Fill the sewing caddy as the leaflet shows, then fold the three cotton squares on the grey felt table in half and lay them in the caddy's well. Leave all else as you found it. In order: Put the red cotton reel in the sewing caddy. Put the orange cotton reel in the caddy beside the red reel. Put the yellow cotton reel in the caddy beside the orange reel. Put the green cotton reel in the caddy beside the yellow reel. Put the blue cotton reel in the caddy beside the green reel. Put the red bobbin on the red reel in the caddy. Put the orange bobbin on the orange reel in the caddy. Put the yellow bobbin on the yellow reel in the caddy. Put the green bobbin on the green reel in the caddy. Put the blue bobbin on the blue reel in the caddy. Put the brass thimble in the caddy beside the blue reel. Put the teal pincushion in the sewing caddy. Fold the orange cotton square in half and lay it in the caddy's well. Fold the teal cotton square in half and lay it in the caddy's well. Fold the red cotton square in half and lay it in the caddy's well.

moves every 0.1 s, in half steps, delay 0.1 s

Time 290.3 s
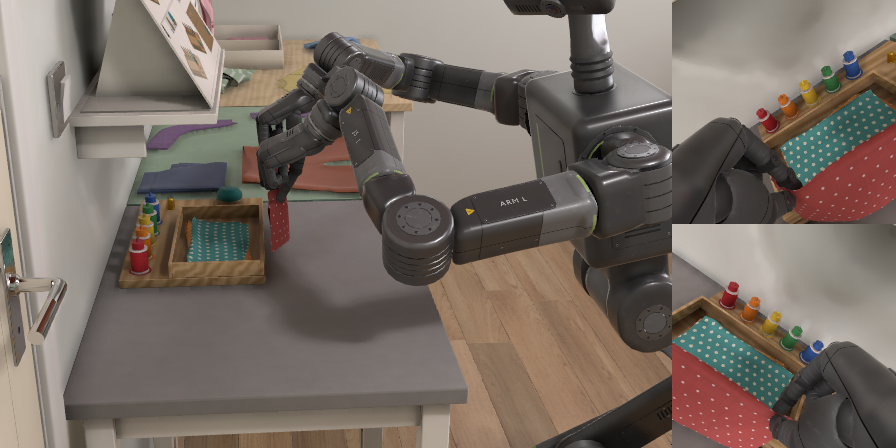C522 R473639667494598484402491483000t514542623i517554624m507545563r490543556l478541551e544618741 L476639627491598516600509501000t511457624i522450625m507455563r490457556l478458551e529627550

R451516498 L451514498503500499500
R454522492 L454522492
R455526493501500498500 L455526493500500500500
R461528495 L461530495500500500500
R467526496 L467528496501500498500
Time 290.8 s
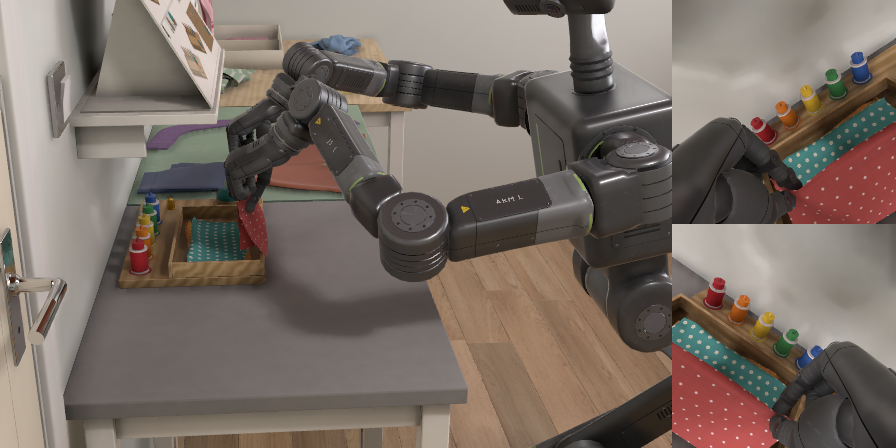C522 R460645667496599484402493483000t514542623i517554624m507545563r490543556l478541551e539620736 L463645627493598516600507501000t511457624i522450625m506455563r490457556l478458551e528628554

R477522498500500500500e488504487 L478522496
R484516496 L486514497
R493506497 L493508495
hold
hold
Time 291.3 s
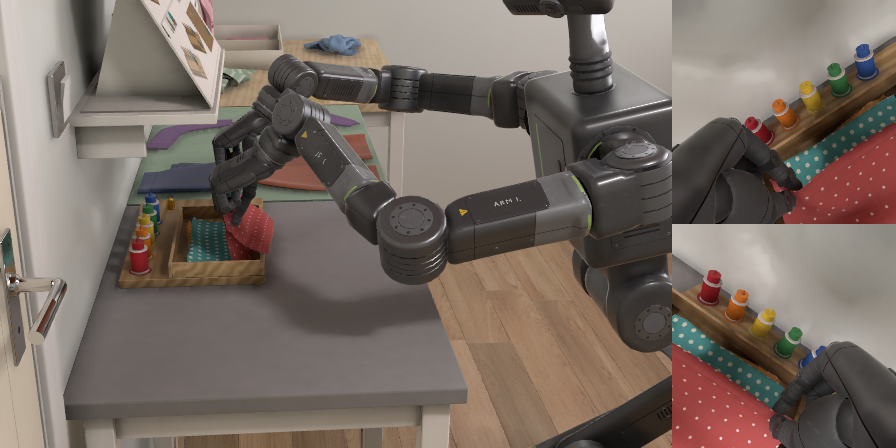C522 R455650667496599484402494482000t514542623i517554624m507545563r490543556l478541551e536621733 L458650627494598517600506501000t511457624i522450625m507455563r490457556l478458551e528630556

L503498499
hold
hold
hold
R503496497 L503498497
hold
R501496496
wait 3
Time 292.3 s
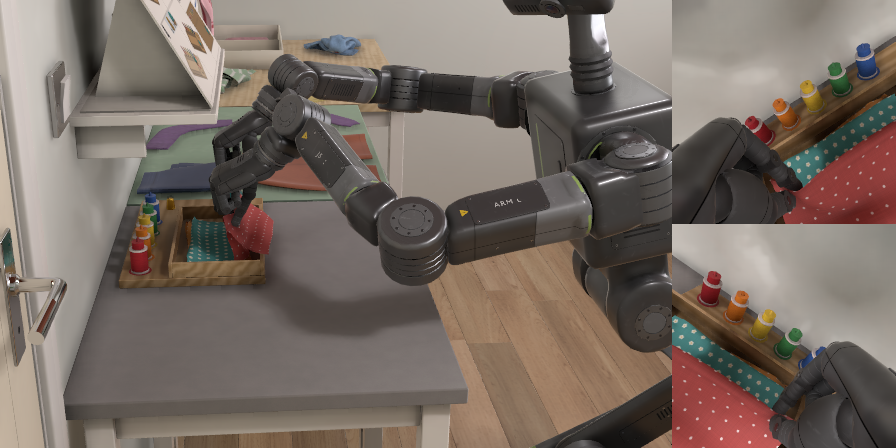C522 R455650666496599484402493483000t514542623i517554624m507545563r490543556l478541551e536621732 L458650626493598517600507501000t511457624i522450625m507455563r490457556l478458551e528630555

hold
R496502499501500498500 L495502496501498498500
R488508497 L489506496
R478516496501498498500 L481512495501498498500
R472518495501496498500 L476516495501496498500
R469520496501496498500 L474518496501496498500
R469518496501496498500 L475518497499496497500
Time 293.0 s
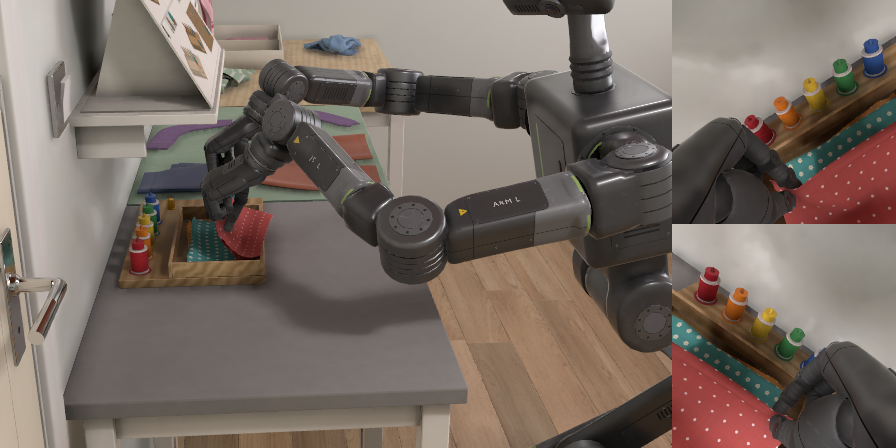C522 R451653666498599484402495481000t514542623i517554624m507545563r490543556l478541551e534622730 L454653626495598517600505503000t511457624i522450625m506455563r490457556l478458551e528630557

R469518496501498496500 L474518494500496496500
R468516494501498496500 L474516496501496496500
R468516494501496496500 L472516495501496496500
R467516496501496496500 L472516495501496496500
R474516496 L478516496
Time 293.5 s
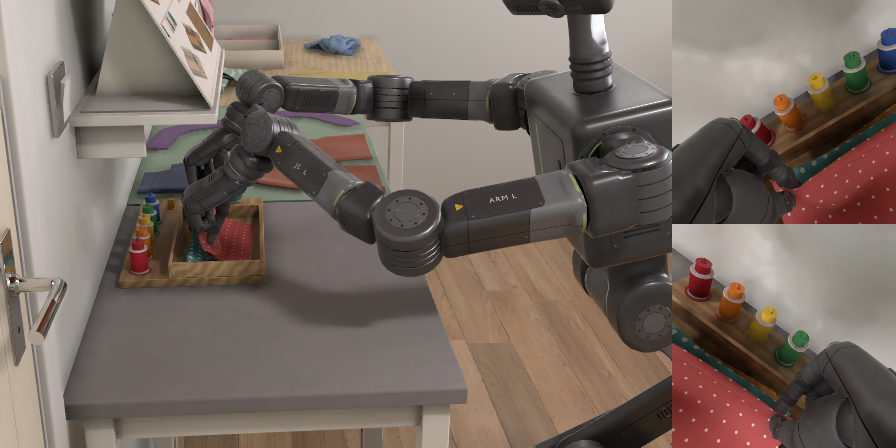C522 R442658665502599485402499478000t514542623i517554624m507545563r490543556l478541551e529624722 L447658625498599517600501507000t511457624i522450625m507455563r490457556l478458551e527630563

R478516496499498497500 L483516495501498498500
R486516497 L489514496501498498500e499490514
R490512498501498498500 L494510498501498498500e498486510
L499504497e498490506
Le498498506
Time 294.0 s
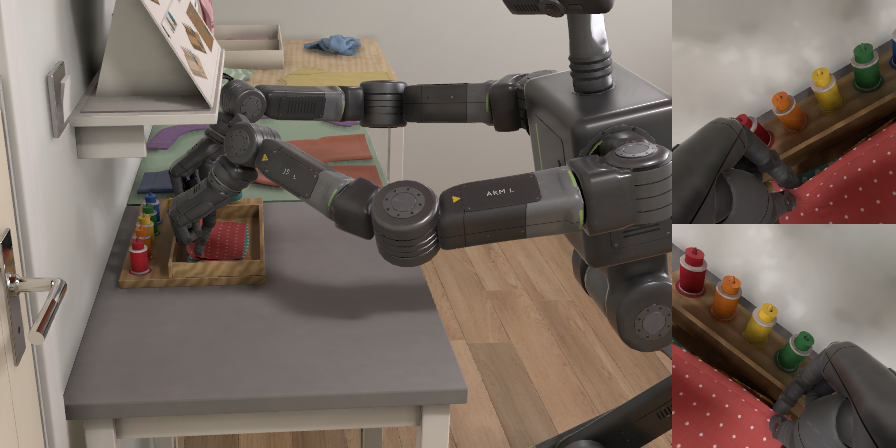C522 R436663665505599485403502476000t514542623i517554624m507545563r490543556l478541551e526625716 L442663625501598517600498508000t511457624i522450625m506455563r490457556l478458551e527628567

hold
hold
hold
R504494500t502507497i501491497r499500501l500500501 L498496499t505488496i497512495m500500501r500501501
R507492498t502499499i500499499m500500502r499499502l500500503 L496494500t505499499i496504498m500501505r500502503l501502502
Rt501490501i499508501m499499507r500498505l501498507 Lt505511500i496491500m500499507r500501505l500501505e498488506
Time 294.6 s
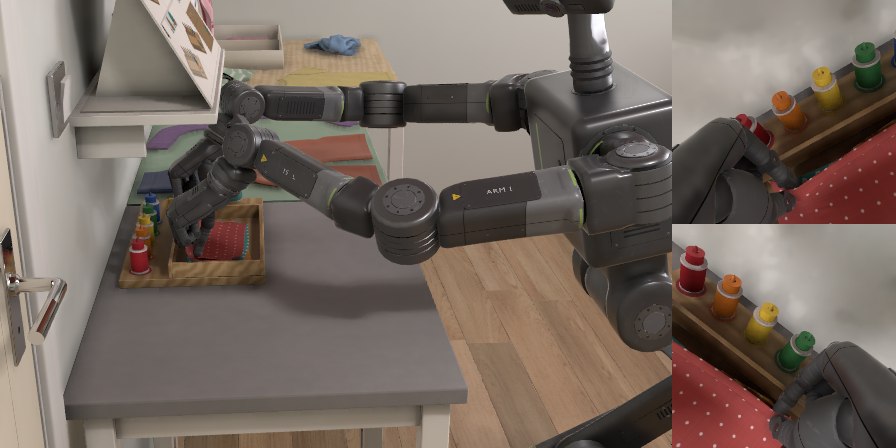C522 R436663665506599485403502476000t514541623i516554624m507545563r490543556l478541551e526625716 L442663625501598517600498508000t510457624i521450626m506455563r490457556l478458551e527627567

R503494499t501492501i499506501m499499510r500498508l500498504 L501492498t506503501i498495500m500501509r500501506l500502505
R503484499t500488502i499511502l500499502 L495484496501498503500t506507501i497491500m500501507r500501504
R503472497499502502500t500495501i499504501m500500504r500499505l500500502 L493474497t501503500i497496500r500500502l500500502e498472506
R506462500t500493500i499507500m500500502r500500502 L497462497499500504500t500508500i498492500r500500502l501500502
R512458503500502504500t500499500i499501500m500500501 L507454492499502504500t500502500i500498500r500500502
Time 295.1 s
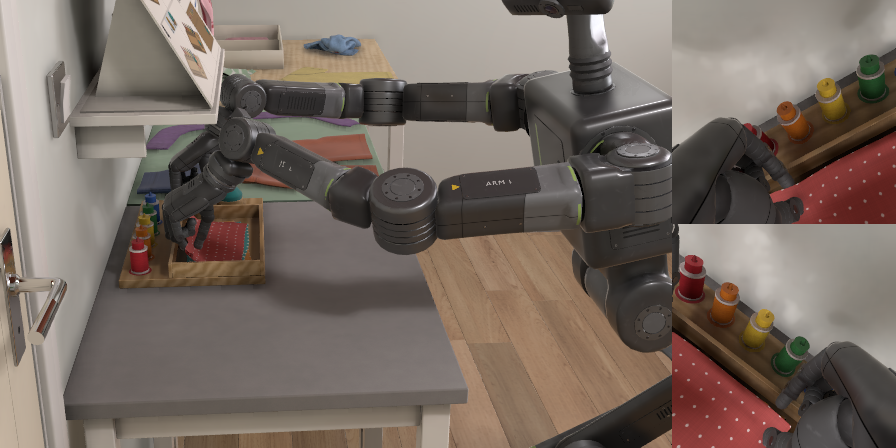C522 R437659665505599485403501477010t515529624i515564626m506543574r490540565l478539557e526624717 L440660625499598518600499509002t515466624i516441625m507457574r490459563l478461557e526624568

R525456503500502504500t500494500i500505500l501500501e509480521 L524456492500504504500t500506500i500494500r500500502l500500502
R537460504501504503500t500498500i500502500l501500501 L538460491501506503500t500502500i500498500r500500502l500500502
R543464504499504502500t500495500i500505500 L547466490499506502500t500507500i499493500r500501501
R545470505499504502500t500499500i500502500 L549472489t500502500i499498500r500501501
R546476509499504502500t500495500i500505500 L549476489499504502500t500507500i500493500
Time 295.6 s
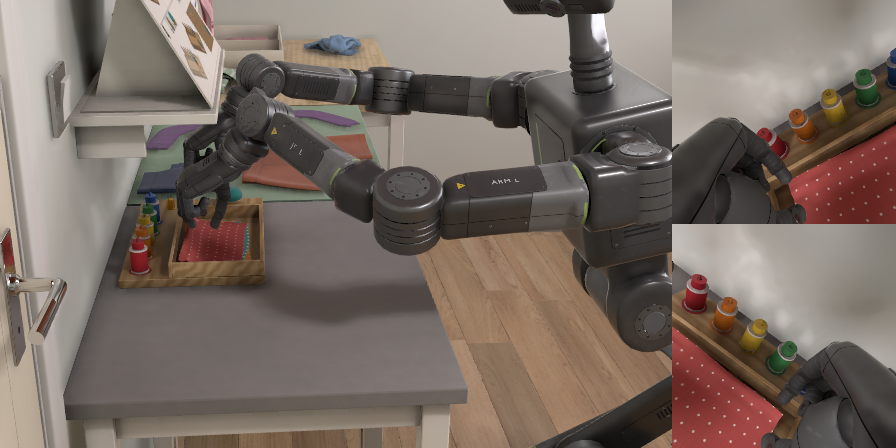C522 R444650666501599485402498480018t515524624i515570626m506543574r490540566l479540559e529620723 L447650623497598517600502505013t515473624i515434625m507457574r490459566l479461560e526620560

R546478509499504502500t500498500i500502500 L549478489t500502500i500498500
R544482509t501495500i500504500 L549482491500504500500t500507500i500493500
R542484508500502500500t501498500i500502500 L546486492t500502500i500498500e505498470
R535490505500502500500t500497500i500503500 L537492493500502500500t500506500i500494500e505498476
R526494504 L526494493500502500500e505500483
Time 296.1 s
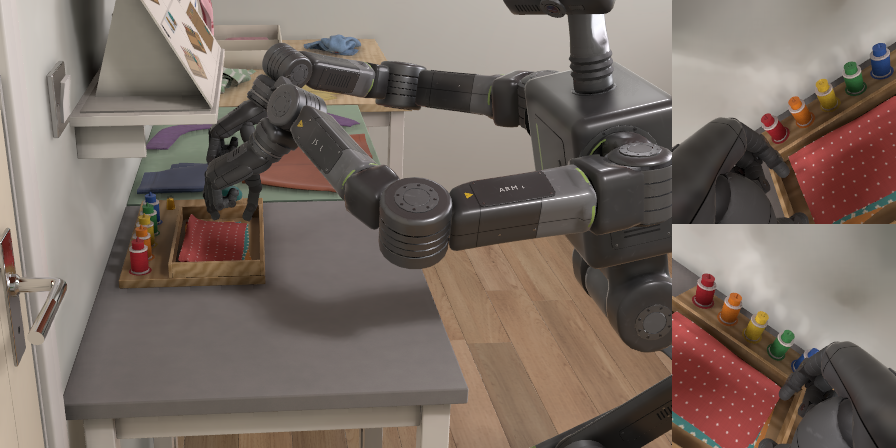C522 R455646669499599484402497483025t515519624i515575626m506543574r490540566l479540559e535619732 L459646621496598517600503503022t515479624i515427625m507457574r490460566l479461560e528621550

R514496501 L515496495
Rt500499500
L503498499
hold
hold
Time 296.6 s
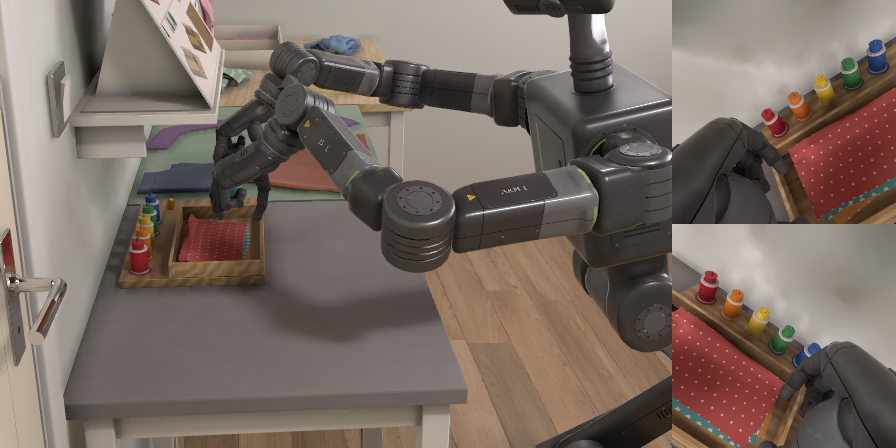C522 R457646669500599484402497483027t515518624i515576626m506543574r490540566l479540559e537619734 L461646620496598517600503502028t515483624i515423625m507457574r490460566l479461560e529621547

R493504495501500498500t500501500i500499500
R485512490501500496500t500503500i500496500
R474524483500500494500i500496499
R470530484501500492500t500508499i500492498m500500498r500500498l500500499
R469536486501500492500t500504500i500496500m500501500r500499500l500499501
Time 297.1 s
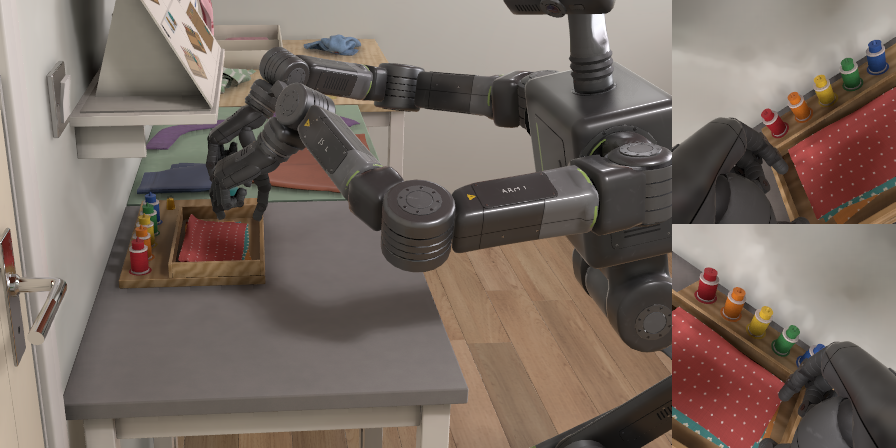C522 R453649667503599484402500483023t515520624i516572625m506543574r490541566l479540559e534620730 L461645620496598517600503502028t515483624i515423625m507457574r490460566l479461560e529621547

R473536487501502492500t500503500m500500501r500500501
R476538490501502492500t500502501i500498501m500500501r500500501l500500501e479506470
R480538492502500494500t499500500i500499500
R483536495501500496500t500506499i500493499m500500499r500500499l500500499
R488534497t500502500i500498500m500501500r500500499l501500500
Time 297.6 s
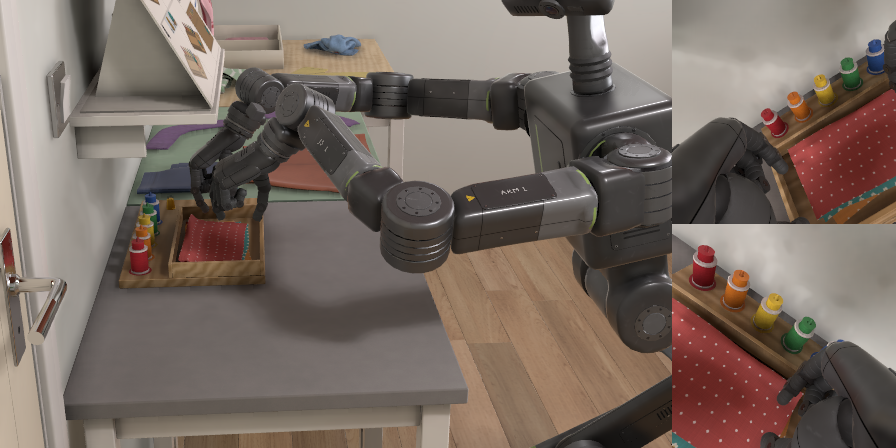C522 R446660665510598485402508483016t515525624i516568625m506543574r490540566l478539560e529622723 L461646620497598517600503502028t515483624i515423625m507457574r490460566l479461560e528621547

R492526499t500506499i500494499m500500499r500500499l501500499
R494518498t500499500i499502500m500500501r500500501l500500501
R496510499
R496502499t500497501
R494498498
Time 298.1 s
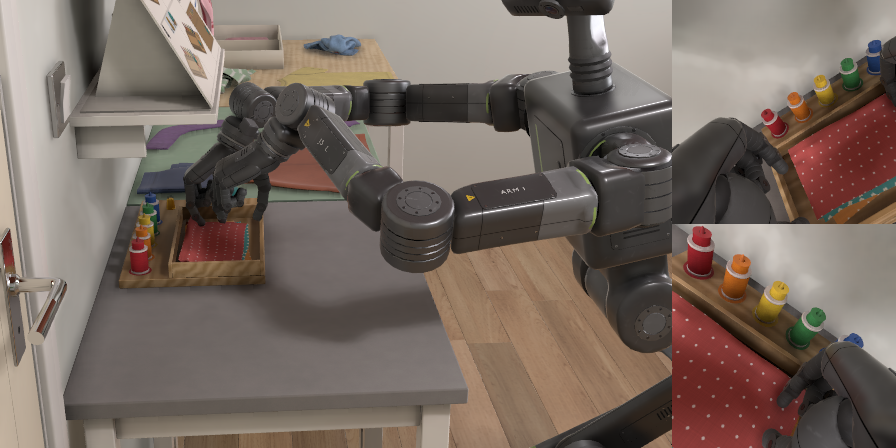C522 R444666665511598485402508483012t515528624i515566625m506544574r490540566l478539560e528625720 L461645620496598517600503502028t515483624i515423625m507457574r490460566l479461560e528621547

R493496497l501500500
R491496496
R491496496
R491498496
R492498499
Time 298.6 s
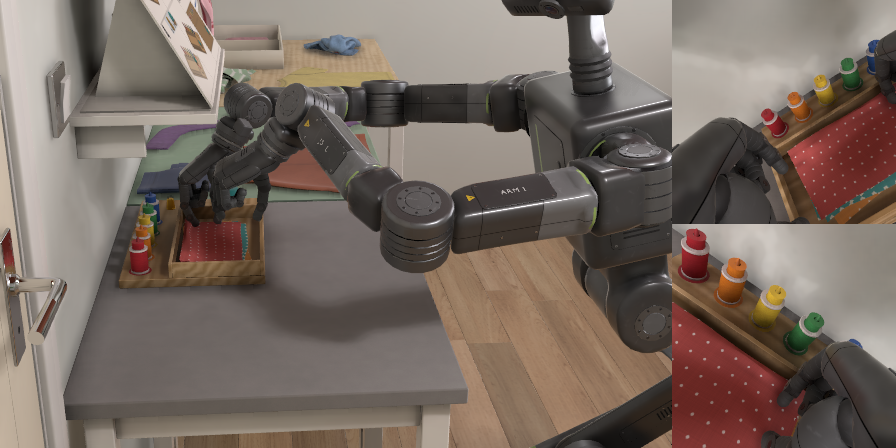C522 R441666665511598485402508483014t515526625i515566625m506544575r490540567l479539560e527625718 L461645620497598517600503502028t515483624i515423625m507457574r490460566l479461560e528621547

R494496500
R496496499
hold
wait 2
R501500498
hold
